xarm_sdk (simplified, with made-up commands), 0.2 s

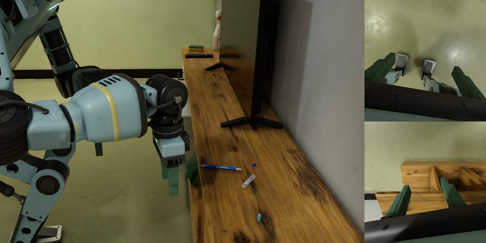R 477 -412 100, 3 1 -100, -11 99 1, 58. L 297 -27 19, 0 1 -100, 0 -100 -1, 110. Camera 395 -1112 546, 14 91 -39, 99 -15 0
right.set_servo_cartesian([476.7, -412.4, 100.2, 179.7, 2.0, -173.6])
right.set_gripper_position(451)
left.set_servo_cartesian([297.0, -27.2, 19.2, -179.5, 0.2, 0.1])
left.set_gripper_position(850)

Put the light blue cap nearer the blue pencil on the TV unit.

right.set_servo_cartesian([531.2, -423.0, 99.1, 179.9, 4.2, -166.5])
right.set_gripper_position(188)
left.set_servo_cartesian([297.0, -27.2, 18.9, -179.5, 0.2, 0.1])
